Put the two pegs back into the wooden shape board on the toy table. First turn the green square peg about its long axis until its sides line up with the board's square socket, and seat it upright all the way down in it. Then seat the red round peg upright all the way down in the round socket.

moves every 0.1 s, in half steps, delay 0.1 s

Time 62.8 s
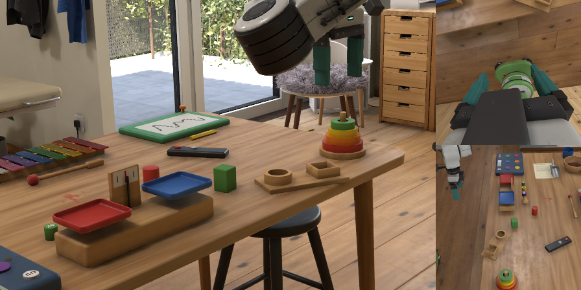C516 R556572588500600500569500572094e521540518

hold
R500502500
R500512500e500512500
R500526500e498528501
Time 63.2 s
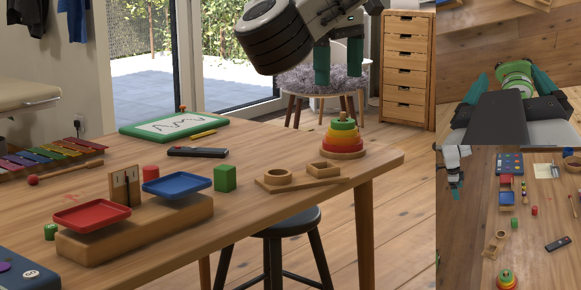C516 R556572588500600500569500572094e521541518

R500538500e498540501
R500546500e502544499
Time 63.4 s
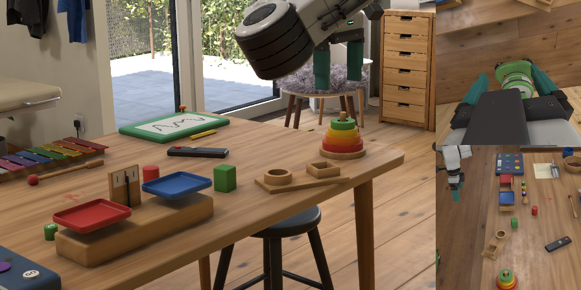C516 R556576588500600500569500572094e521545518

R500554500e506548495
R500552500e506548495
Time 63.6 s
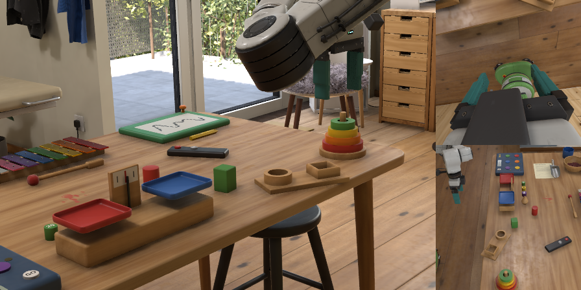C516 R556581588500600500569500572094e521550518

R502542499e500542500
R500542500e500542500
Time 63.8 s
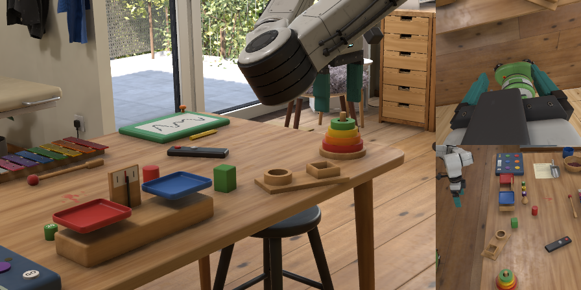C516 R556587588500600500569500572094e522555517

R500540500e500542500
R500540500e500542500
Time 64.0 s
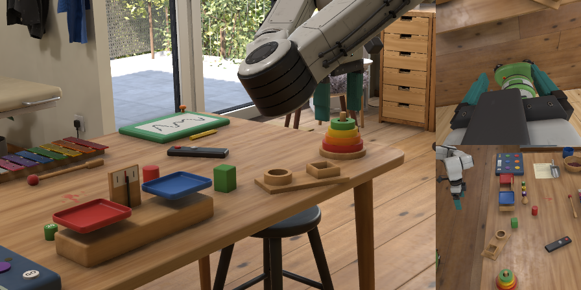C516 R556591588500600500569500572094e522559517

R500540500e500542500
R500542500e500542500
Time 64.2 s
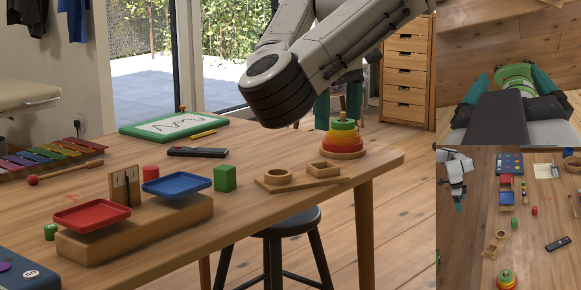C516 R556595588500600500569500572094e522564517

R500540500e498540501
R500540500e498540501
